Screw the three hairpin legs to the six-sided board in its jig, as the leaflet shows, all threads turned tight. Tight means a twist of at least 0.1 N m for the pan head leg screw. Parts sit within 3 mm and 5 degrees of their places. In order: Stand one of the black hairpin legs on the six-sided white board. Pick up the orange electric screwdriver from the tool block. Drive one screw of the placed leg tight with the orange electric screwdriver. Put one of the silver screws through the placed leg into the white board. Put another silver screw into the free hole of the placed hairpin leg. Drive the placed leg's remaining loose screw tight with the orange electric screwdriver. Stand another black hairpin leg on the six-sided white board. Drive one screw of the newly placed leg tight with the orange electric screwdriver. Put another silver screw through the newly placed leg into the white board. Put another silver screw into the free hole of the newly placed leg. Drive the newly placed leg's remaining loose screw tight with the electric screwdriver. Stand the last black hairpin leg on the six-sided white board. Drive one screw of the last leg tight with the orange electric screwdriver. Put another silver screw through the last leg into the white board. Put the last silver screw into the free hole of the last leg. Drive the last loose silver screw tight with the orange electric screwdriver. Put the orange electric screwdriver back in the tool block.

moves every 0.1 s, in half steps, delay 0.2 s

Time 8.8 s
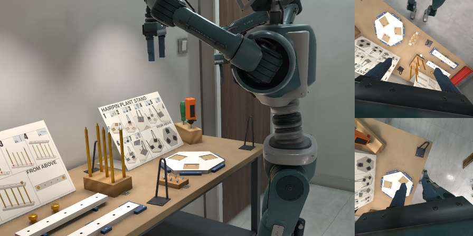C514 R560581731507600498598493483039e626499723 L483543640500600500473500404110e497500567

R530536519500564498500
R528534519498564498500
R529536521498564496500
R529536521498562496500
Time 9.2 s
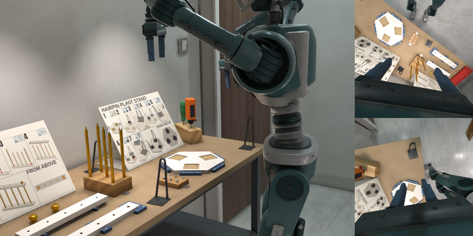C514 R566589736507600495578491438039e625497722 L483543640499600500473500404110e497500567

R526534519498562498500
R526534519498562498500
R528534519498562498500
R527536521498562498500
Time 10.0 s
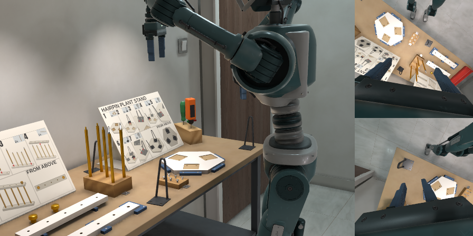C514 R579604745499599487494487401039e624498723 L483543640500600500473500404110e497500567

R536548530498554500500
R533544526500536500500
R526532519500516500500
R513518510500504500500
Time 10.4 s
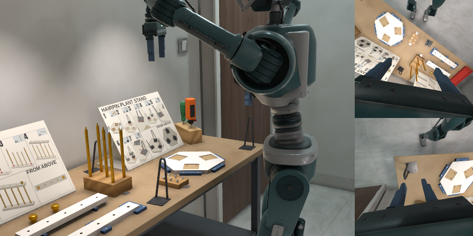C514 R586613751492599486451484414039e624502726 L483543640500600500473500404110e497500567

hold
hold
hold
hold
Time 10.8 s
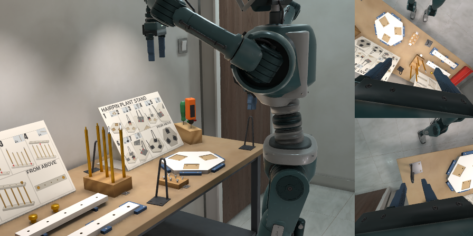C514 R589618754491599487445484418039e624505727 L483543640500600500473500404110e497500567

R497524506
R493548511502500498488
R495556505
R496550498
R497540494
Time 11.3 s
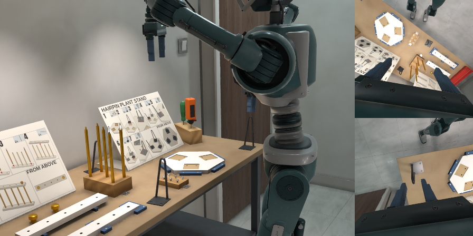C514 R589623755492599487445485418033e622508730 L483543640499600500473500404110e497500567

R498530496
R498522498
R498514498
R500506498
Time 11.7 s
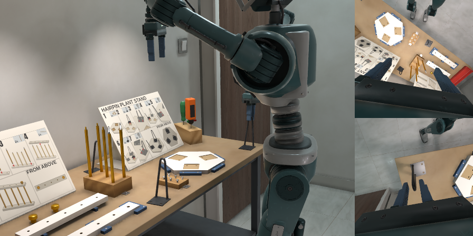C514 R588632754492599488445486418027e620515734 L483543640499600500473500404110e497500567

hold
hold
R500500500500500500472
hold
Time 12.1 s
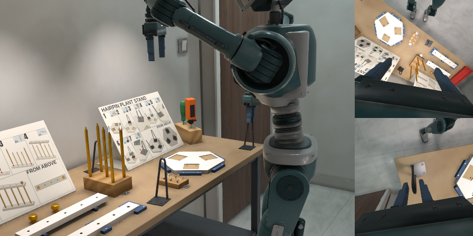C514 R588634754492599488445486418027e619516734 L483543640499600500473500404110e497500567

hold
hold
hold
hold
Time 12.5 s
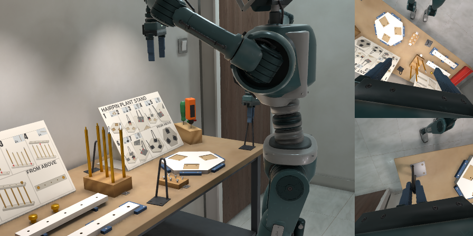C514 R588634754492599488445486418008e619516734 L483543640499600500473500404110e497500567

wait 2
R500478500
R494454501500498500500
R469440496500494502500
R440438489500486500500
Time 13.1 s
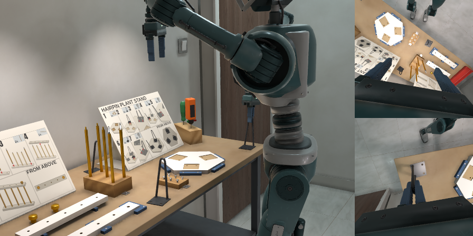C514 R588633754492599488445486418008e620515734 L483543640499600500473500404110e497500567

R412452484500472500500
R391468481498458500500
R383480478498448502500
R383486478500448502500
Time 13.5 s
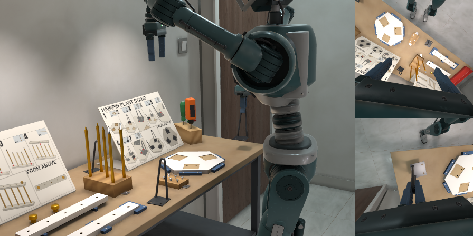C514 R576621752494599487455486412008e618509732 L483543640499600500473500404110e497500567

R392488475500452504500
R402490473500456504500
R412492474500460504500
R422492475500466502500
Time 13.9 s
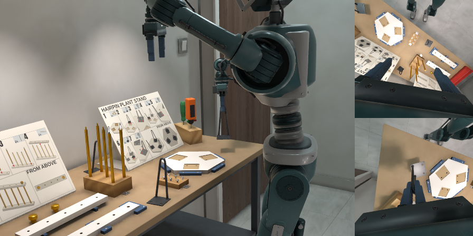C514 R551617746500599485492485401008e612523739 L483543640499600500473500404110e497500567

R426492473500468502500
R424494469500466502500
R410494454500456502500
R398492442500448502500
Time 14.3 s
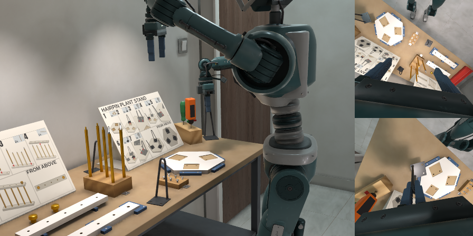C514 R534616740504599485519485403008e606557740 L483543640499600500473500404110e497500567

R393494432500446502500e381534478
R399496429500446500500e387504479
R401500427502446500500e388498471
R405506429500452502500e395492466
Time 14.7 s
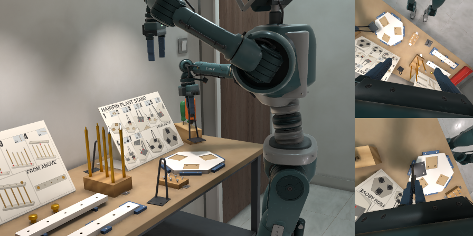C514 R514616729508599488553485416008e583572735 L483543640499600500473500404110e497500567

R414520436500466502500e413498462
R432532450500482502500
R462540470
R487538490498498500500
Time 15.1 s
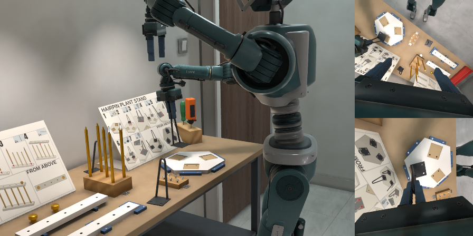C514 R493618714512599492578485439008e560572727 L483543640499600500473500404110e497500567

R500524500
hold
hold
hold
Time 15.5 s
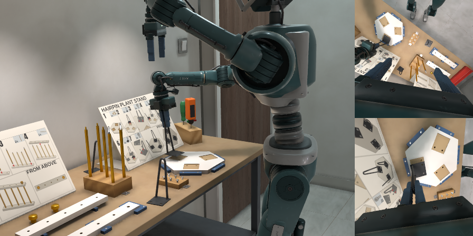C514 R488626710512599492580485442008e555574723 L483543640499600500473500404110e497500567

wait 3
R509506505
R515512510502502498500
R516516512
R511516509500502498500
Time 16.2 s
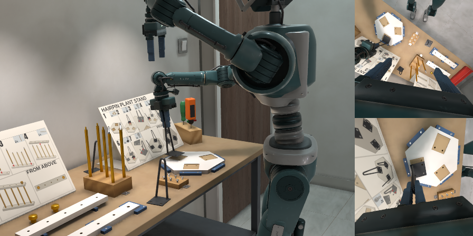C514 R489626711512599492580485442008e556574724 L483543640500600500473500404110e497500567

R507512505
R502508502
R500508500
R500508498
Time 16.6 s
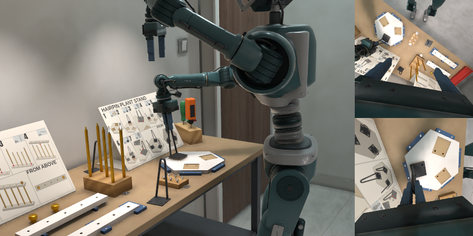C514 R491629713513599492579484440008e558575724 L483543640500600500473500404110e497500567

R500506498
R500506500
hold
hold
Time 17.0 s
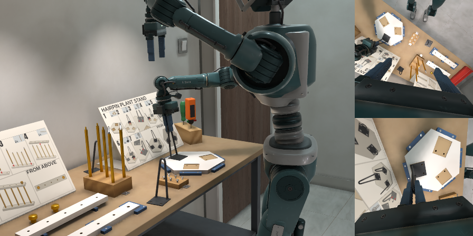C514 R491631713514599492579484440008e558576724 L483543640499600500473500404110e497500567

hold
R502496498
R500486498
R492476497
R483472496500502500500
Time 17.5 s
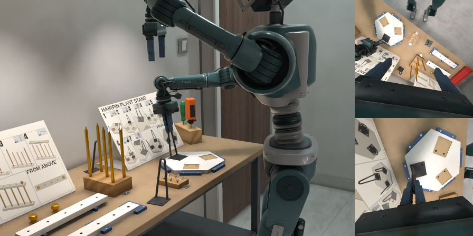C514 R491631713514599492579484440008e558576724 L483543640499600500473500404110e497500567

R487482495
hold
R500498500
hold
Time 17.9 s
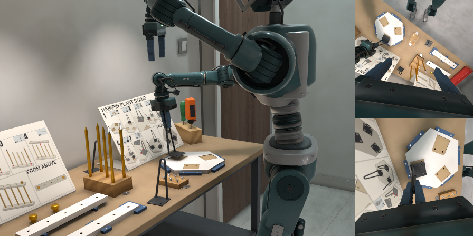C514 R489627712513599492578484440008e556574724 L483543640500600500473500404110e497500567

hold
R504504503
R509510507
R511512507
R508512503498500498500
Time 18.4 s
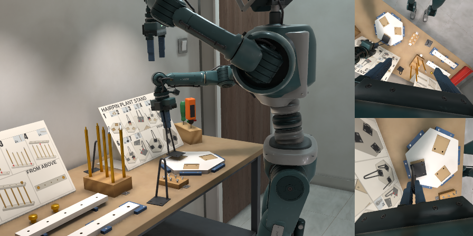C514 R489627712513599492578485440008e556574724 L483543640500600500473500404110e497500567

R504510502
R500506500
R500506500
R500506500
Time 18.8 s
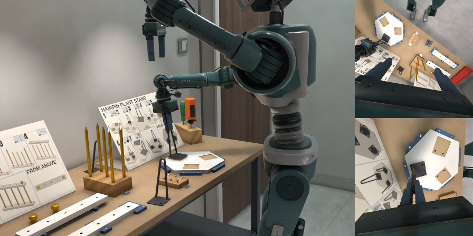C514 R491630713514599491578484440008e558575724 L483543640499600500473500404110e497500567

R500506500
R500506500
hold
hold
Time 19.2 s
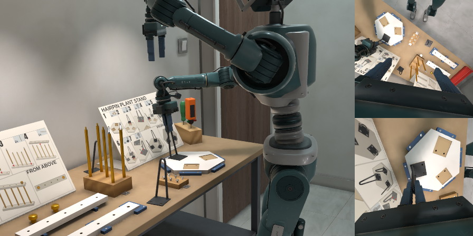C514 R491631713514599491578483440008e557575724 L483543640499600500473500404110e497500567

hold
R500502500500500500520
hold
hold
hold
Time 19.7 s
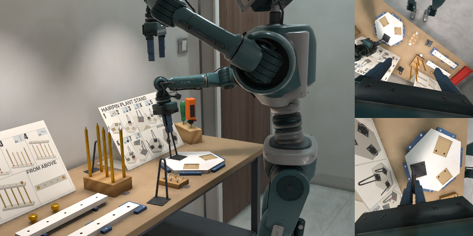C514 R491632713514599491578483440008e557576724 L483543640499600500473500404110e497500567

hold
hold
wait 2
R498478500
R497452506502498500540
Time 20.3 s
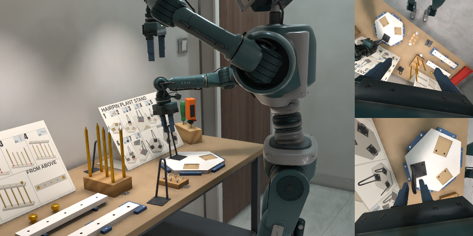C514 R491632713514599491578483440028e557576724 L483543640499600500473500404110e497500567

R505430522502494500540
R521422542504486500540
R548434567510468501537
R571456586516452500500
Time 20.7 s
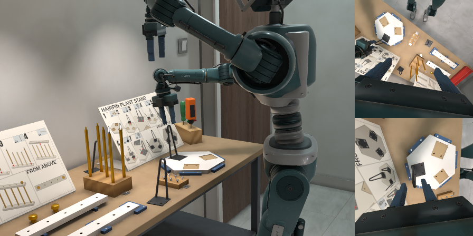C514 R492621716514599493580484442043e557572726 L483543640500600500473500404110e497500567

R578472599518444500500
R575478604516442502500
R562478611517442504500
R548478617517440506500
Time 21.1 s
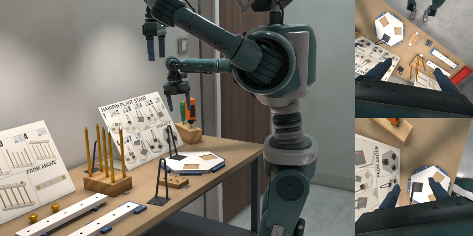C514 R507611735513599509596490473075e571564735 L483543640500600500473500404110e497500567

R533478621517440506500
R521478622515442508500
R512480615511450509500
R509484606509458507500
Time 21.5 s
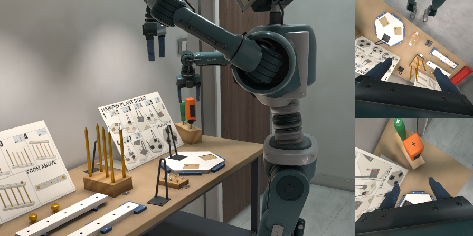C514 R516606761499597524599496516075e589555741 L483543640500600500473500404110e497500567

R505490578507474505500
R502496552
R501498526500498502500
hold
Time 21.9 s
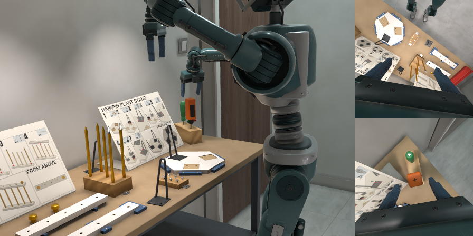C514 R518603781488595528591500541075e595551742 L483543640499600500473500404110e497500567

R500500500
hold
hold
R496520502500500498493
R494538503
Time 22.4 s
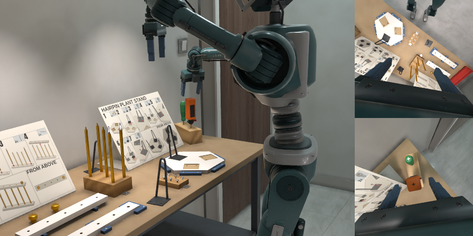C514 R518603783487595528591500541075e595551742 L483543640499600500473500404110e497500567

R492554503
R494560503
R496562500
R500560498
